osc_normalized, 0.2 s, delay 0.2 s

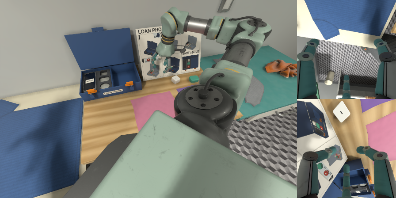R 317 -572 124, 9 2 -100, 2 100 2, 59, tips 0 -38 146, 33 19 147, -33 19 147. L 519 364 323, 0 0 -100, 0 -100 0, 142, tips 0 82 147, 71 -41 147, -71 -41 147. Base. Head -56 52. Camera 66 -63 547, 34 -51 -79, -83 -56 0

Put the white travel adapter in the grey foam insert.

[-0.129, -0.115, -0.154, -0.028, 0.002, 0.072, 0.15, 0.000, 0.000, 0.000, 0.000, 0.000, 0.000, 0.000, 0.000, 0.000, -0.002, 0.000, 0.001, 0.000, 0.000, 0.000, -1.00, 0.000, 0.000, 0.000, 0.000, 0.000, 0.000, 0.000, 0.000, 0.000, 0.000, 0.000, 0.000, 0.000, 0.000]
